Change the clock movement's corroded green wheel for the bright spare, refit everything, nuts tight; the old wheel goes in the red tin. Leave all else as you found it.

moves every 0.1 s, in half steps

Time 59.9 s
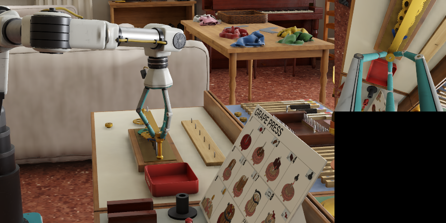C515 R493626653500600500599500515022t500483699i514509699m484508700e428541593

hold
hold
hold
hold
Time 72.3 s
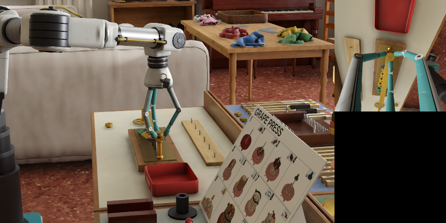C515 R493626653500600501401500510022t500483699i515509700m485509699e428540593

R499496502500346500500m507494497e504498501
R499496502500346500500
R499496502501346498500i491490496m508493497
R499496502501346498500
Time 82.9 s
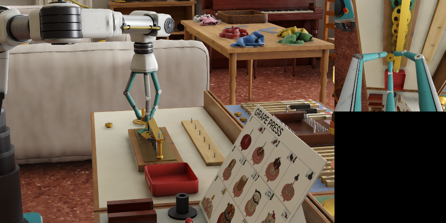C515 R480619674500600500596500471022t500483699i514508700m484509699e434536598

R420528623500488500500m512493496
R420528623502486501500i491498497e562488567
R419528625502486501500e566484579
R417528625502486501500
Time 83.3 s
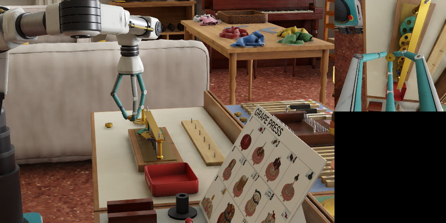C515 R468624693500600499598500478022t500483699i514509699m484509699e444533609

R417528625502486501500
R417530625502486501500
R418534623502488501500e565496620
R424540619500488500500e562504623
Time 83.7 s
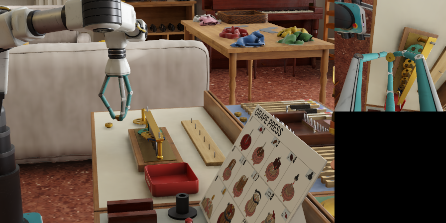C515 R456629713500600499599500485022t500483699i514509699m484509699e456532626

R436560599500490500500e552520615
R450582575502492501500e540540591
R467592545
R483588521i491497497m514493495
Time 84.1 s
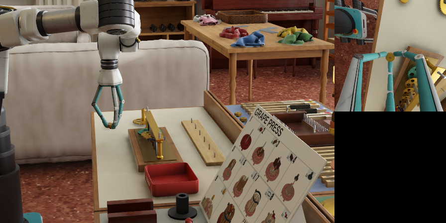C515 R449642724499600499599500489022t500483699i514509699m484509699e463535643

R491572507t499507498i489496497m515492495
R497552503t499506498i491497497m514492495
R497532501i492497497m513493495
R497518501t500504499i494498498m510495497
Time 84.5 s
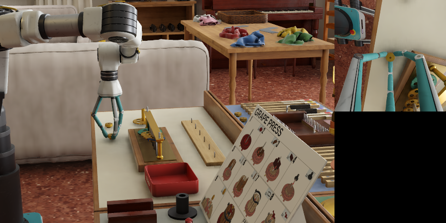C515 R449650725499600500599501489022t500483699i515508699m485510699e465541645

Rt500501500i498499500m503498499
Rt500499500i500501500m499500500
Rt500499500i500501500m499500500
Rt500498500i501501500m498500500
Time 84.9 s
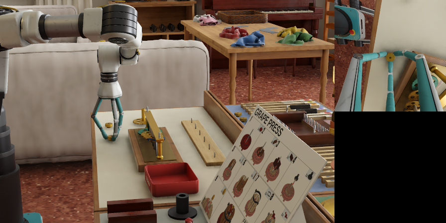C515 R449651725499600500599501489025t500481699i516509700m483510700e465542645

Rt500497500i502501500m498501500
Rt500494500i506504500m495503500
Rm496502500
hold
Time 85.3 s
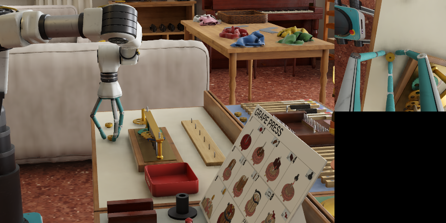C515 R449651725499600500599501489038t500475699i522513700m478513700e465542645

hold
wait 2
R499486502
R497474501
R497456501
